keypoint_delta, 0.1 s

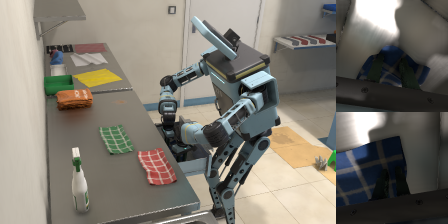R 31 1151 1781, -4 99 11, -32 -12 94, 14. L 116 1150 1588, -1 100 0, -81 -1 -59, 32. Base. Camera 1887, 2 46 89, 100 -3 0

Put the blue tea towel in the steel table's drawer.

R500503501498500505501500496 L502502496496500497503500503
